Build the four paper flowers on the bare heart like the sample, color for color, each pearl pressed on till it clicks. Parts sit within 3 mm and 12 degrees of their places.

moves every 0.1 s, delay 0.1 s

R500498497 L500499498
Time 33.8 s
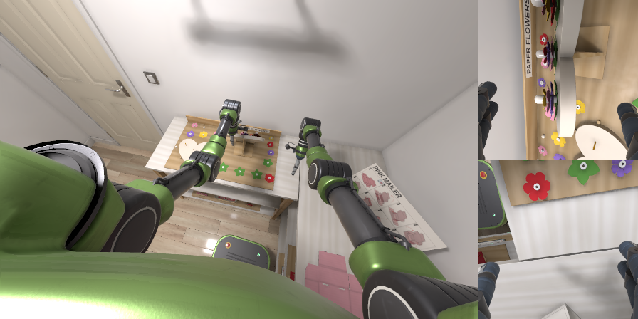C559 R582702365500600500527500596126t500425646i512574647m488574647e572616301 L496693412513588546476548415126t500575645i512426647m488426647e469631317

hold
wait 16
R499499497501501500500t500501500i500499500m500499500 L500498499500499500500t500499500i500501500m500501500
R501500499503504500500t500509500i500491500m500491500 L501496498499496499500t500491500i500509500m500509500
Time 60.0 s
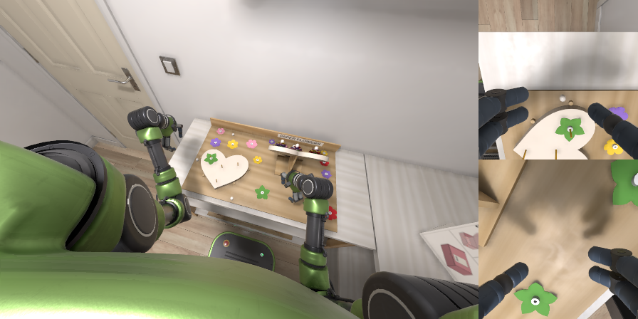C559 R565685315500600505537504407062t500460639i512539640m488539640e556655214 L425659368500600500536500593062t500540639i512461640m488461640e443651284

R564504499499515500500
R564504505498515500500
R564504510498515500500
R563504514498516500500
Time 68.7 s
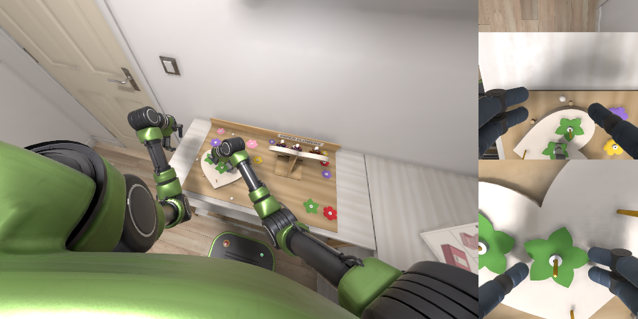C559 R480689350500600500591500458062t500460639i512539640m488539640e537643267 L425659367500600500536500593062t500540639i512461640m488461640e443651283

R516473491500502500500
R531479483500504500500
R546488475500507500500
R555494471500509500500
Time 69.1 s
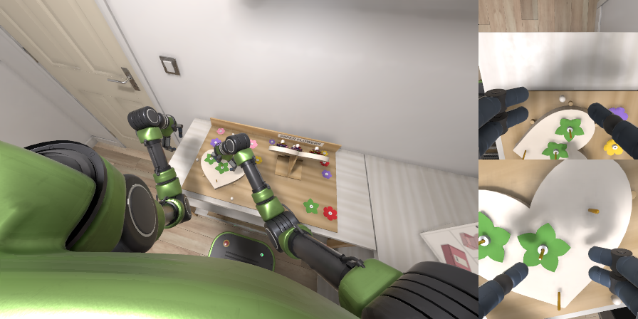C559 R486680347499600501589501455063t500460639i512539640m488539640e539645265 L425659367500600500536500593062t500540639i512461640m488461640e444651283

R559499468500509499500
R560501468500509499500
R560503469500509499500
R560504470500510499500
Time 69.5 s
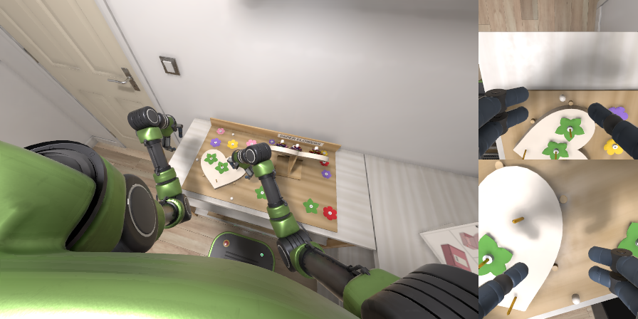C559 R507680337500600501584501446063t500460639i512539640m488539640e549652252 L425659367500600500536500593062t500540639i512461640m488461640e443651283

R560505470499510499500
R561506470499509499500
R561506470500509500500
R561507470500509500500
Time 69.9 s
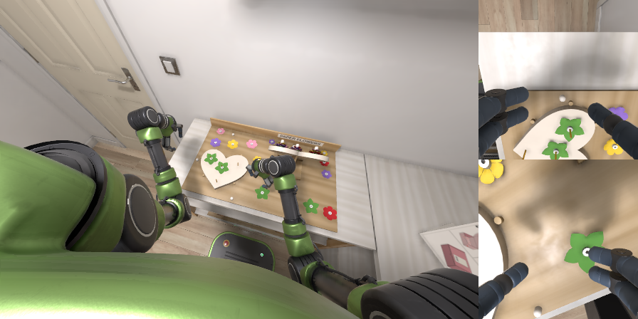C559 R528681327500600501577500436063t500460639i512539640m488539640e557655237 L425659367500600500536500593062t500540639i512461640m488461640e443651283

R561506471500509499500
R561506472499509499500
R561506472500509499500
R561506473500510500500
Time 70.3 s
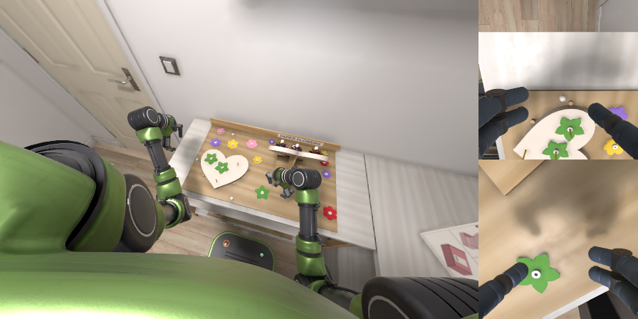C559 R550684317500600501569501428063t500460639i512539640m488539640e559655223 L425659368500600500536500593062t500540639i512461640m488461640e443651283

R561506473500510500500
R562506473499510499500
R562507473499509499500
R560508474499509499500
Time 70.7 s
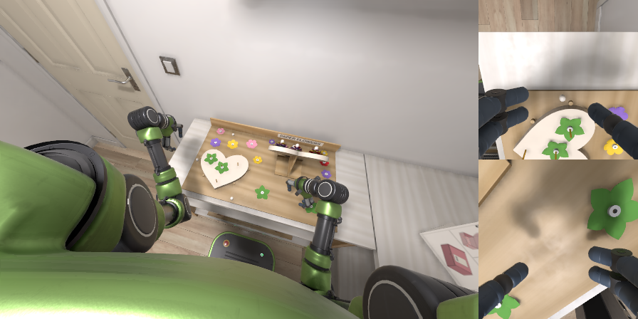C559 R571686308499600501560501420063t500460639i512539640m488539640e555655215 L425659368500600500536500593062t500540639i512461640m488461640e443651284

R552510478500508499500
R541511483500506499500
R525509490
R512505495
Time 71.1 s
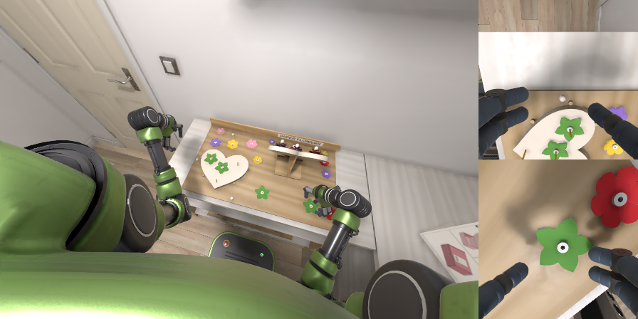C559 R589689300499600501552501415063t500460639i512539640m488539640e551654216 L425659368500600500536500593062t500540639i512461640m488461640e443651284

hold
hold
hold
hold
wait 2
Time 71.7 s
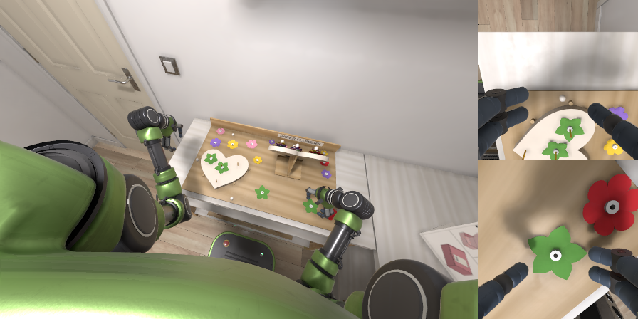C559 R590690300500600500552500415063t500460639i512539640m488539640e551654216 L425659368500600500536500593062t500540639i512461640m488461640e443651283

R500500500
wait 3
R500509499500501500500
R499518499500502500500
R499521498
R499515498
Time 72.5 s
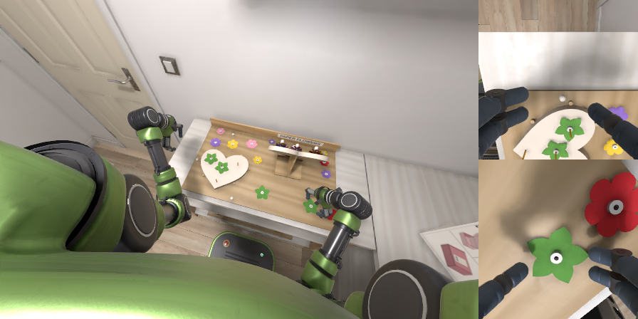C559 R590693300500600500551500414063t500460639i512539640m488539640e551654216 L425659368500600500536500593062t500540639i512461640m488461640e443651283

R500508499
hold
hold
hold
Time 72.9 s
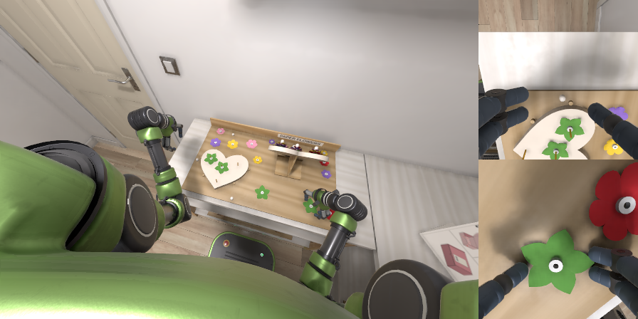C559 R590697300500600500551500414063t500460639i512539640m488539640e550654215 L425659368500600500536500593062t500540639i512461640m488461640e443651284

R500504499t500509491i500492491m500491491
R500508499t500512491i500488491m500488491
R500508499t500511492i500489492m500489492
R500505499t500500499i500501500m500501500
Ri500502501m500502501
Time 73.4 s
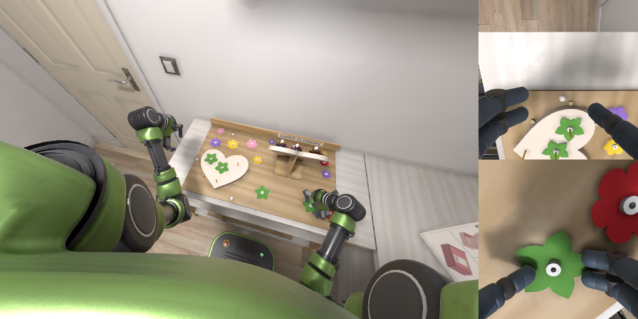C559 R590699300500600500551500414044t500469631i512530632m488530632e550654214 L425659368500600500536500593062t500540639i512461640m488461640e443651284

hold
R501503499t500502498i500498498m500499498
Ri500498498
R501501499
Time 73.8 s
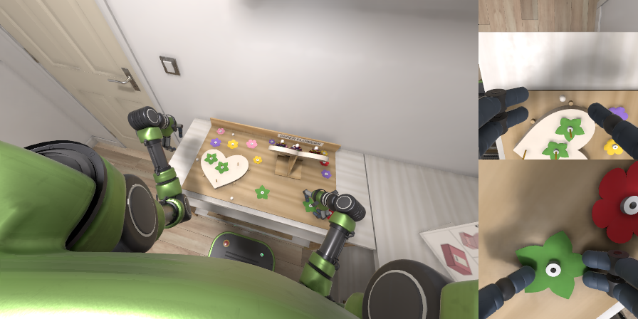C559 R590699300500600500551500414045t500469630i512531632m488531632e550654215 L425659368500600500536500593062t500540639i512461640m488461640e443651284

R500498499
R500493499
R498488499
R490483503500498500500
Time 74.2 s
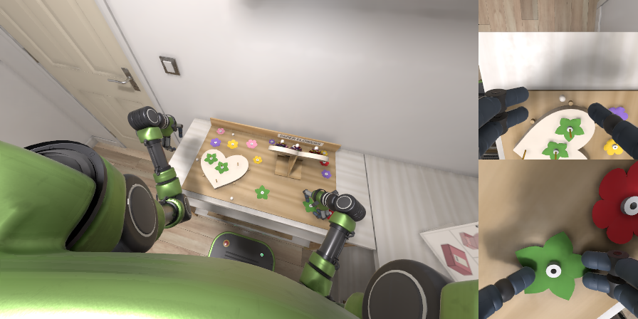C559 R590698300500600500551500414045t500469629i512530631m488531631e550654214 L425659368500600500536500593062t500540639i512461640m488461640e443651283

R479482508500497500500
R464482516500494500500
R451485520500493500500
R443487524500491500500
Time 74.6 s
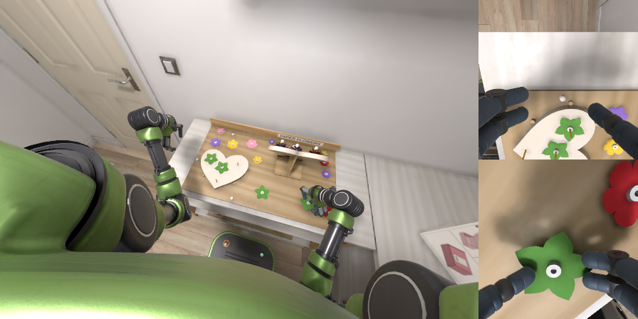C559 R584693303501600500553500416045t500469629i512530631m488531631e551654214 L425659368500600500536500593062t500540639i512461640m488461640e443651284

R441489524501491501500
R440490525501491501500
R440491525501491501500
R440491525500491501500
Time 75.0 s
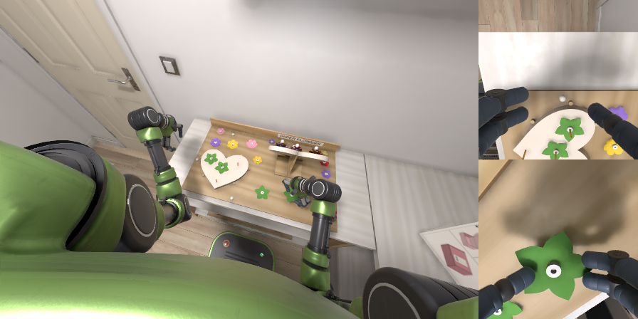C559 R561688313501600500563500423045t500469629i512530631m488531631e558655218 L425659368500600500536500593062t500540639i512461640m488461640e443651284

R441491525501491501500
R441491526501491501500
R442491526501491501500
R442491527500491501500
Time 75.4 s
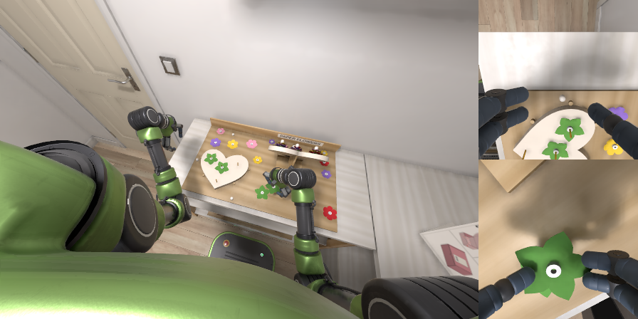C559 R539685322501600501572500430045t500469629i512530631m488531631e559655229 L425659368500600500536500593062t500540639i512461640m488461640e443651283

R442491528500491501500
R443492530500491501500
R444493532500491501500
R445494533500491501500
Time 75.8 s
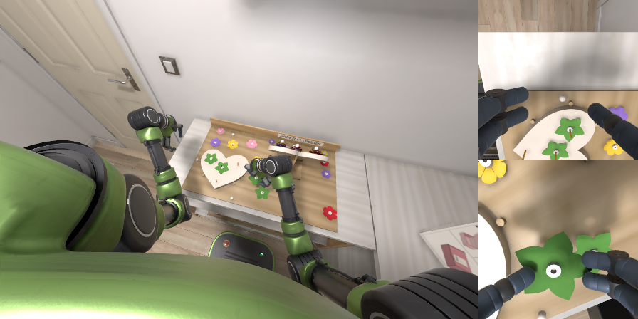C559 R519683332501600500579500439045t500469629i512530631m488531631e554654244 L425659368500600500536500593062t500540639i512461640m488461640e443651283

R447495533500491501500
R454499529500492501500
R464502524500494500500
R479502514
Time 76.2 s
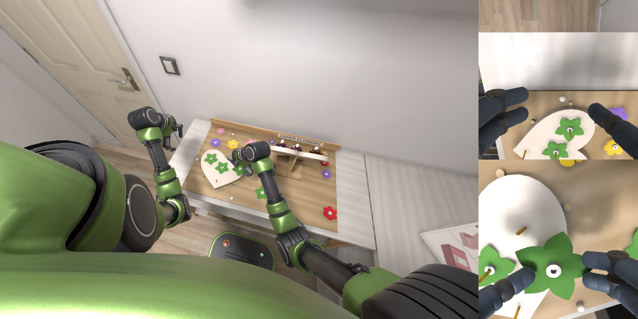C559 R502682343500600500584499446045t500469629i512530631m488531631e548650256 L425659367500600500536500593062t500540639i512461640m488461640e443651283

R491500506
hold
R501499499501500501500
hold
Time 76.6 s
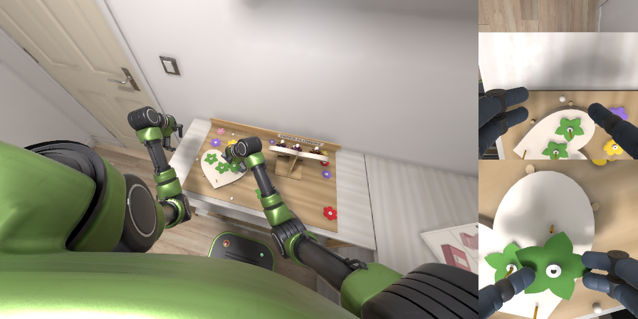C559 R497682347501600500586499449045t500469629i512530631m488531631e545648260 L425659367500600500536500593062t500540639i512461640m488461640e443651283

hold
R509503513
R516506525
R516507524
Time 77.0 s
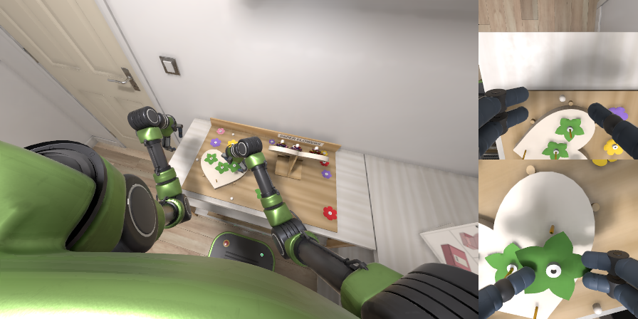C559 R497683348500600500586500449045t500469629i512530631m488531631e545648261 L425659367500600500536500593062t500540639i512461640m488461640e443651283

R509507513
R503506503
R501506499
R500508498
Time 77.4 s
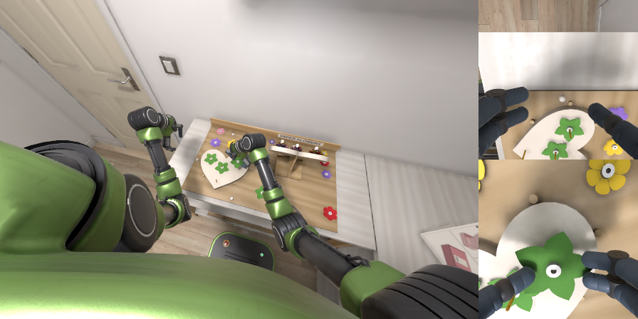C559 R501685354500600500586500449045t500469629i512530631m488531631e545646265 L425659367500600500536500593062t500540639i512461640m488461640e443651283

R501511498
R501518499
R501523499
R500518499
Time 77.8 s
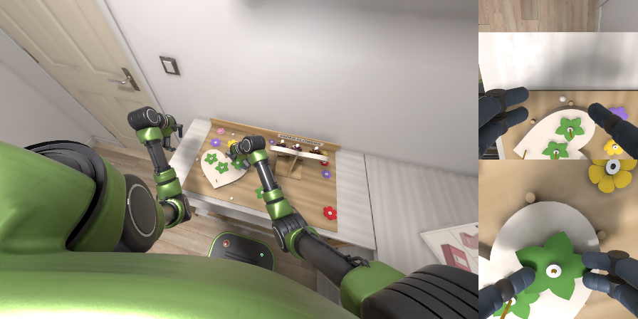C559 R501691354500600500586500449045t500469629i512530631m488531631e546647264 L425659367500600500536500593062t500540639i512461640m488461640e443651283

hold
hold
hold
R501499499
hold
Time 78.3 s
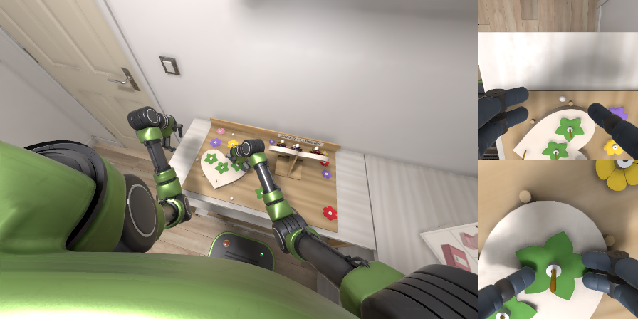C559 R501694354500600500586500449045t500469629i512530631m488531631e546647264 L425659367500600500536500593062t500540639i512461640m488461640e443651283

hold
R501499499
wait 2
R500497499t500501501i500500501m500499501
R500495500t500497505i500503505m500503505
R499493500t500495507i500504506m500504506
R500491499t500492508i500507507m500507507
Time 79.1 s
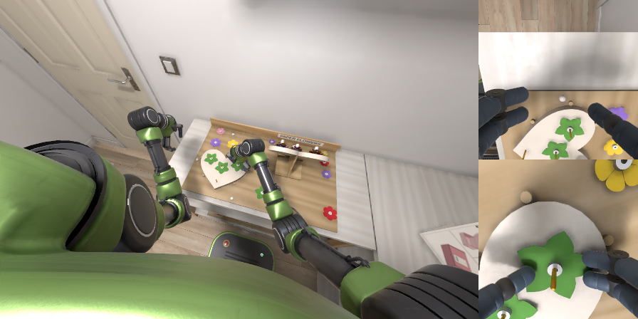C559 R501693354500600500586500449050t500466633i512533635m488533635e546647264 L425659367500600500536500593062t500540639i512461640m488461640e443651283

R500487498t500493505i500506505m500506505
R501482498t500496503
R500475499m500501501
R502471497
